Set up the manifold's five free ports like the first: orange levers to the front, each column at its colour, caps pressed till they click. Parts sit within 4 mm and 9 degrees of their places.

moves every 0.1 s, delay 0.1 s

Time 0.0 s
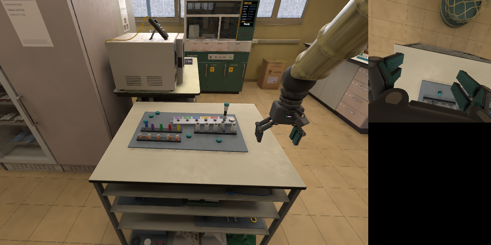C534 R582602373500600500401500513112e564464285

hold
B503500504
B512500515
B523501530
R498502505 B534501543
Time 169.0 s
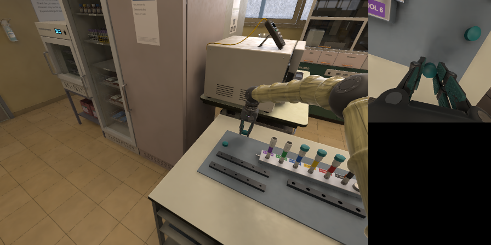C534 R588649451500600500413500549028e603545343

R517462469e524461472
R518464466e525464470
R519467464e526467468
R520470462e526469466
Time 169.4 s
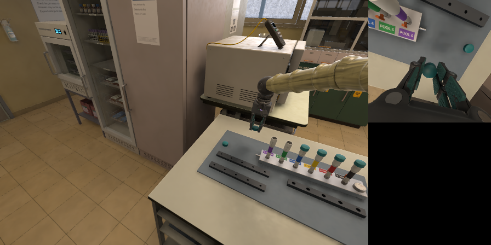C534 R595633437500600500413500549028e613527330

R522472461e525471465
R522474460e525474463
R522476459e525477462
R524481457e525479460
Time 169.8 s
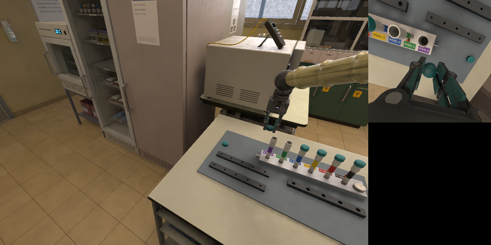C534 R605621421500600501413500549028e625514315

R524485457e525483460
R522494460e523490465
R519503466e520495472
R511511479e512500486
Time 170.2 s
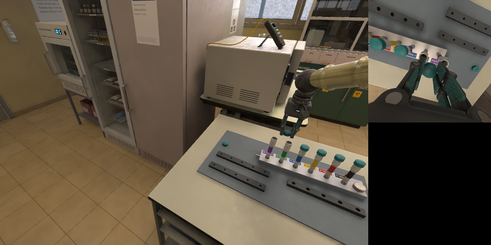C534 R615616401500600500413500549028e638506295

R505515491e505504498
R501512498
R499505500
hold
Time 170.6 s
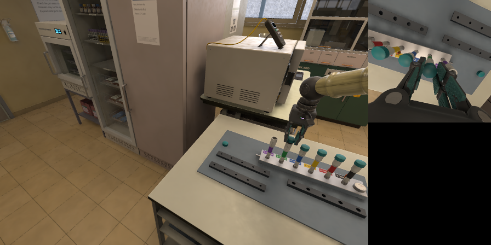C534 R617621399500600499413500549028e639507294

hold
R500500500
hold
R499501500
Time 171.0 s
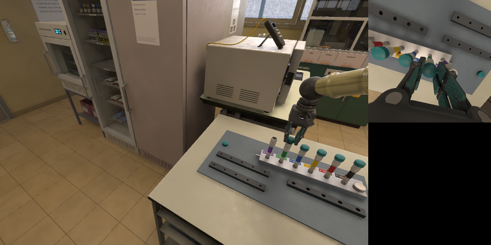C534 R617621399500600499413500549028e639507294

hold
R499500500
hold
hold
R499501500
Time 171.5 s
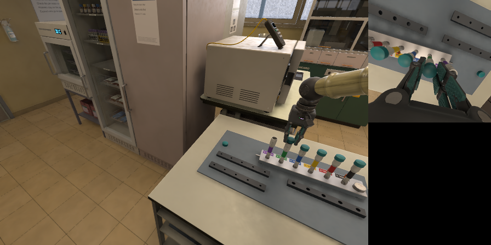C534 R617621399500600499413500549028e639507295

R499504500
R498506500
R499508500
R500509500
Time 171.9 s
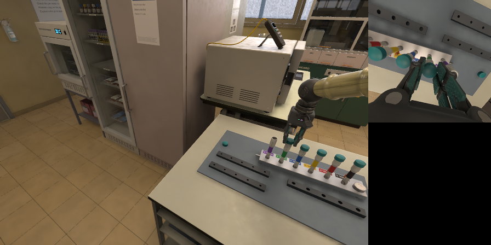C534 R617623399500600499413500549028e639508295

R500510500
R499509500
R499508500
R500508500
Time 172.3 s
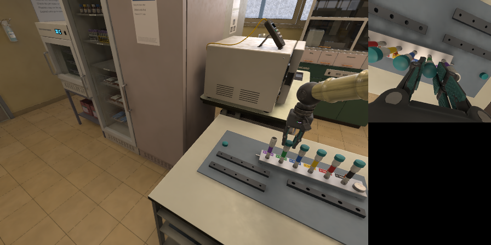C534 R617626400500600500413500549028e639509297

R500509500
R500510500
R500511500
hold
hold
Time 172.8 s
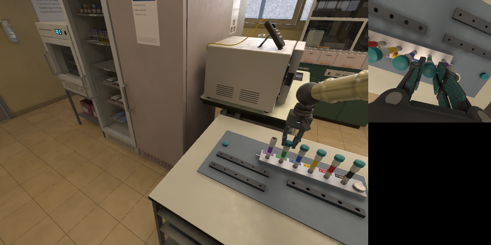C534 R617626400501600500413501549028e639509298

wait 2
R501509500
R501507500500500500512
R500505500
R500504500500500500517
hold
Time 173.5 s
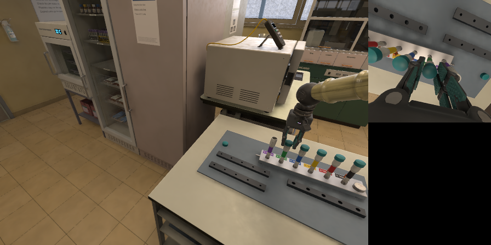C534 R617627399501600499413501549040e638509298

R499494500
R499482499
R498469501
R491460505e495487492
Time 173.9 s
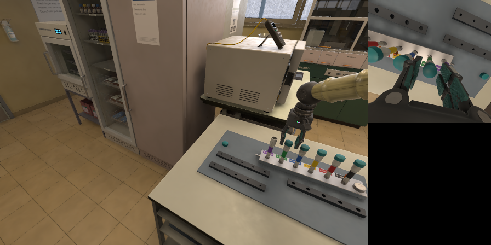C534 R617623399501600500413501549046e637506295

R481459511e490488499
R468474520500500500500
R458492528500500500504
R454507531e470504534
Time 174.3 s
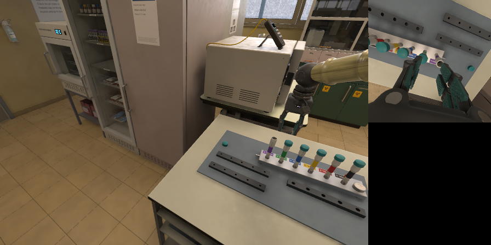C534 R609609404500600500413500549046e633502297

R455515530e472509535
R457520528e472512535
R458523527e471514534
R458527526e471517533
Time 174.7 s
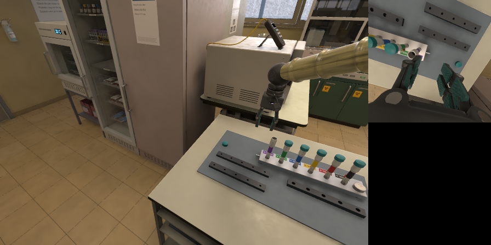C534 R590614417501600500413501549050e619505312

R460529526e471519532
R462532525e472522532
R464536524
R467540522
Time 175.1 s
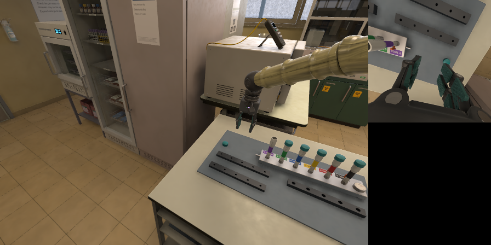C534 R570629429501600499413501549050e603517330

R470542519
R477543515e483530522
R485541511
R493534506
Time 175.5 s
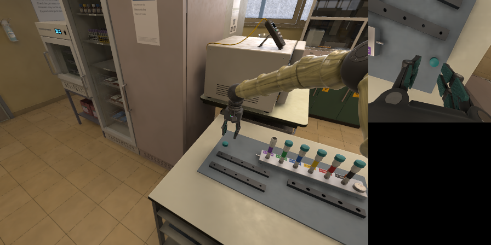C534 R559644436501600499413501549050e595526338

R498525501
R499512500
R500505499
hold
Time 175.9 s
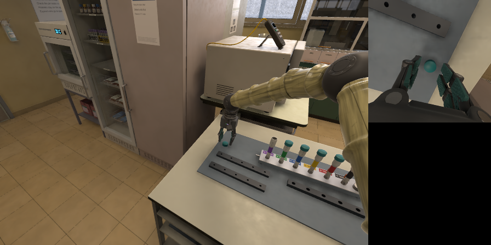C534 R557656438501600500413501549050e592533342

R500500500
hold
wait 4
R500499499
hold
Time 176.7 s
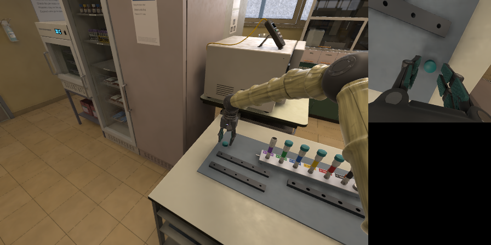C534 R557656438501600500413500549050e592533342

hold
hold
R499505500
R499510501500501501500
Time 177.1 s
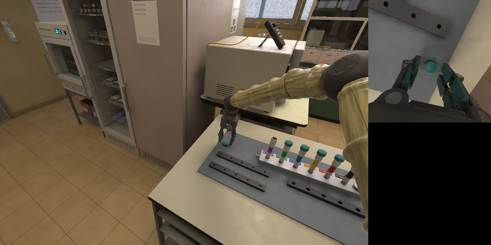C534 R557656438501600500413500549050e592533343

R499512501
R500511500
R499508499
R499505499
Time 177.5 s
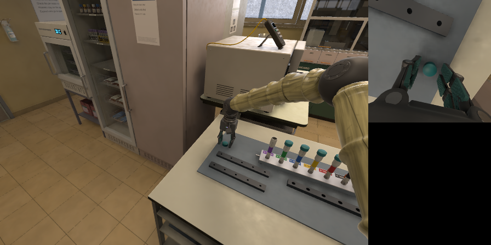C534 R557661438500600500413500550050e592536343

hold
hold
R500499500500500500469
hold
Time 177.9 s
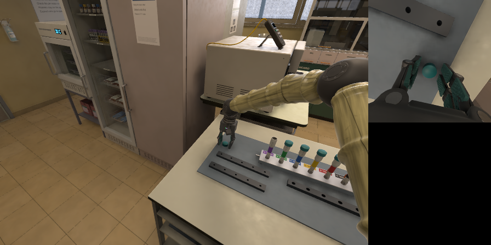C534 R557662438500600500413500550050e592536344

R500500500
hold
R501498499
R503487498e506493495
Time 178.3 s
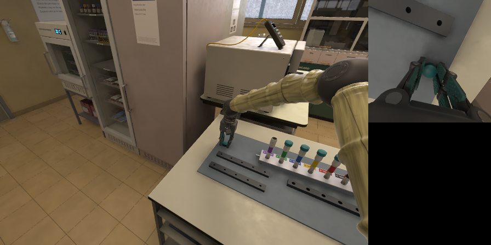C534 R557662438500600500413500550029e592536344

R507474495e511483489
R515464489e516474483
R523459483e522469477
R528461480e526470474
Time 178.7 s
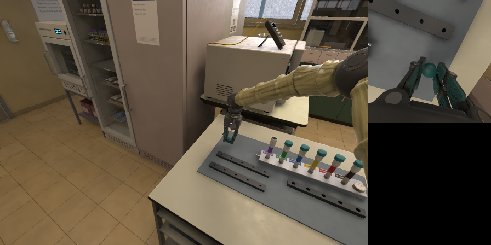C534 R564647433500600501413499549029e599526337

R531463479e527472473
R533466478e528475471
R534468477e527477470
R535469476e527478469
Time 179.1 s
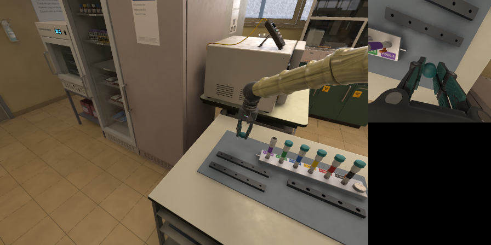C534 R576634425499600501413499550029e608517328

R536470475e527480468
R537473474e527483467
R537475474e527486467
R536481476
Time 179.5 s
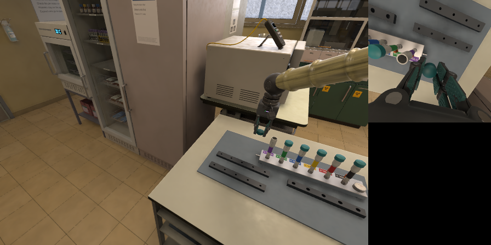C534 R594620413499600501413499549029e623507310

R533490478
R521502486
R509511494
R502511499
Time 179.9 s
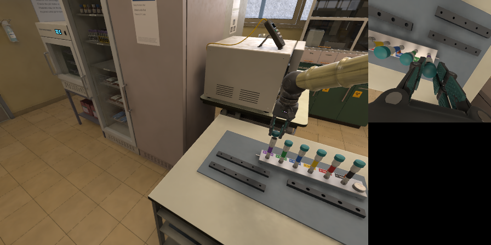C534 R603619407499600500413499550029e629505303

R499505500
hold
hold
hold
